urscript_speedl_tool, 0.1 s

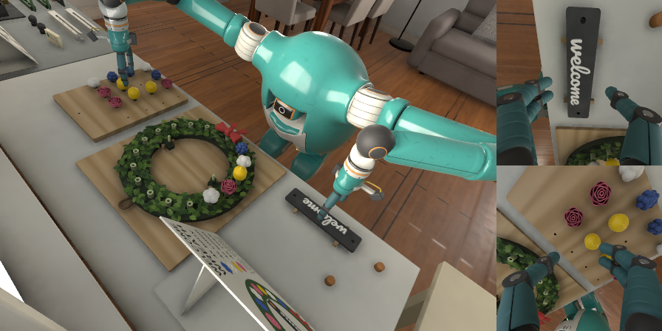R -311 514 797, 1 100 -1, -20 2 98, 59, tips 0 -38 146, 12 37 147, -12 37 147. L 320 570 407, 1 100 0, -68 1 -73, 80, tips 0 49 146, 12 -48 147, -12 -48 147. Base. Camera 1413, 12 74 67, 99 -16 0

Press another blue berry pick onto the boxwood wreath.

speedl(in_tool([0.110, 0.210, 0.006, -0.07, -0.01, 0.14]), a=5) # right
rq_move(135) # right
set_thumb([0.000, 0.000, 0.000]) # right
set_index([0.000, 0.000, 0.000]) # right
set_middle([0.000, 0.000, 0.000]) # right
speedl(in_tool([0.000, 0.000, 0.000, 0.00, 0.00, 0.00]), a=5) # left
rq_move(93) # left
set_thumb([0.000, 0.000, 0.000]) # left
set_index([0.000, 0.000, 0.000]) # left
set_middle([0.000, 0.000, 0.000]) # left
set_base([0.000, 0.000, 0.00])
